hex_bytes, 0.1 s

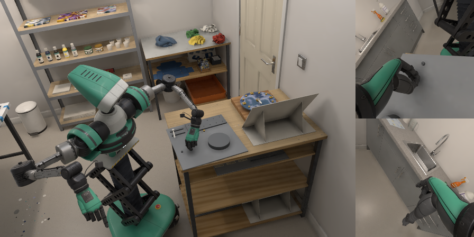R -431 959 701, -1 100 0, 61 0 -79, 70, tips 15 -12 123, 16 102 125, 6 44 74, -10 40 66, -22 39 60. L -62 1220 1353, 0 100 0, 47 0 88, 0, tips 15 -45 121, 24 -54 125, 5 -57 126, -10 -41 57, -22 -41 52. Base. Camera 1246, -7 59 81, 99 12 0

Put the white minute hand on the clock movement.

80080080080080080045C80080080080080080080080080080080080080080080080381D8048027EB80BFFF80F7DD7E77FF7EB807800800800800800800800800800800800800
